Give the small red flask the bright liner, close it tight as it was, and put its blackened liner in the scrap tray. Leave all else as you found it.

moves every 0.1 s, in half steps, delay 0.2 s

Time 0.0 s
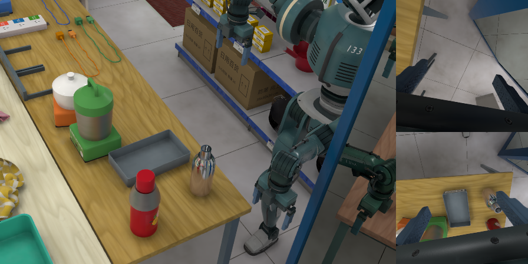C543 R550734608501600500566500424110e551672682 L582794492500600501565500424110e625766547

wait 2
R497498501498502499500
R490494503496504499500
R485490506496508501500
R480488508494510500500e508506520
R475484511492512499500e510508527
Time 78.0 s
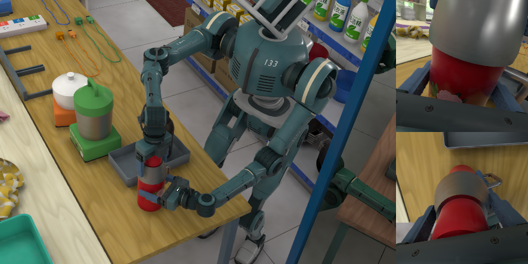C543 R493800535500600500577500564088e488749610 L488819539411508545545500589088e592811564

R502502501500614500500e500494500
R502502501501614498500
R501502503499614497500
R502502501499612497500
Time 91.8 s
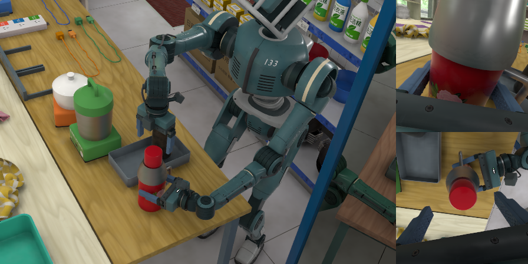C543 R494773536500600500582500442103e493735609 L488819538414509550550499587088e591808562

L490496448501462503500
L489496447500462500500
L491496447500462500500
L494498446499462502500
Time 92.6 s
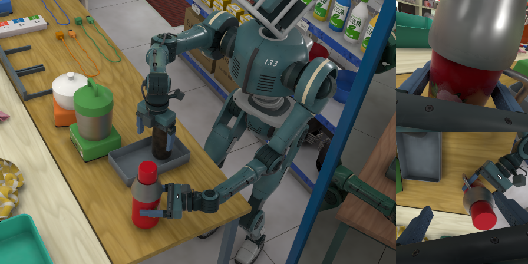C543 R494770536500600500582500442103e494733609 L484817515400508498497500600088e593813569

L497508482
hold
hold
L502498501
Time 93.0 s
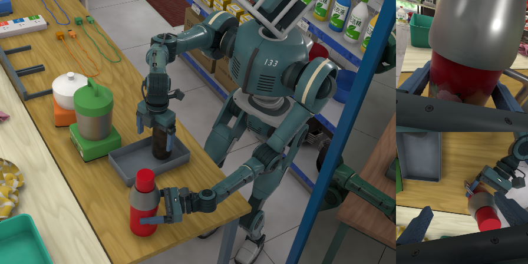C543 R494770536500600501582500442103e494733609 L483819509401509485485499599088e591813570

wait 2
L500500500
L500504500
L500508500
L500508500
L500498500
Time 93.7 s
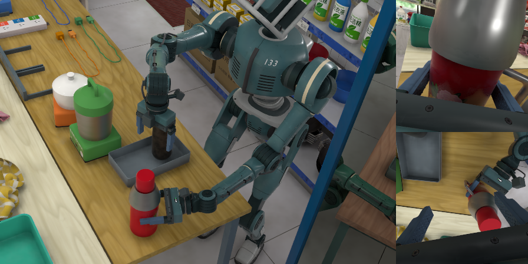C543 R494770536500600500582500442103e494733609 L483819509401509485485499599088e591813570

hold
hold
hold
hold
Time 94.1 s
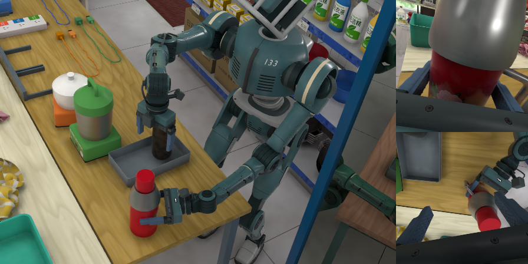C543 R494770536500600500582500442103e494734609 L483819509401509485485499599088e591813570

hold
L500500500500500500516
hold
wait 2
L503502502
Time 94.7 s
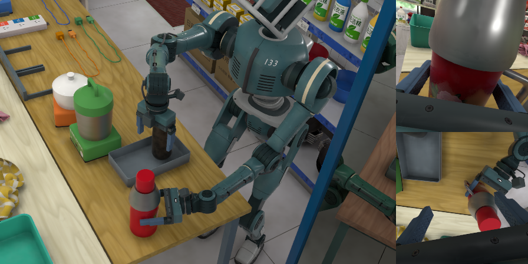C543 R494770536500600500582500442103e494733609 L483819509401508485485500599099e591812570

L516500504
L531498506
L552496509
L569494512
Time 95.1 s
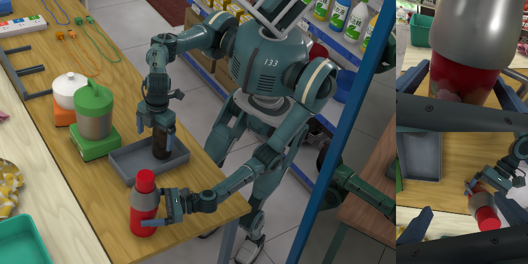C543 R494770536500600500582500442103e494733609 L485819510401509485485499599104e592813571

L576492512
L571492513
L554496510
L535496507
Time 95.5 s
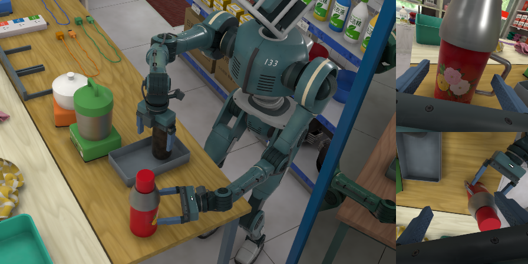C543 R494770536500600500582500442103e494733609 L498818512402509485485499599104e602820576

L517498503
hold
L500500500
hold
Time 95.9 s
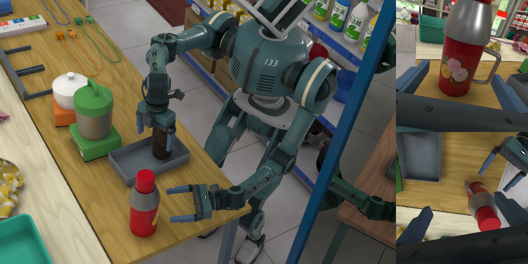C543 R494770536500600500582500442103e494733609 L507817513402509485485499599104e608823579

hold
hold
hold
hold
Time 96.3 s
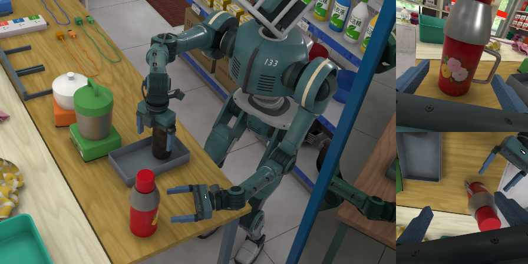C543 R494770536500600500582500442103e494733609 L507817513402509485485499599104e608823579

hold
hold
hold
hold
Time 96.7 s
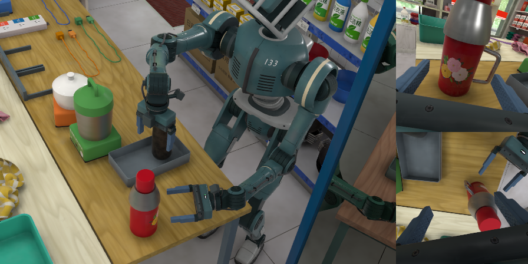C543 R494770536500600500582500442103e494733609 L507817513402509485485499599104e608823579

done
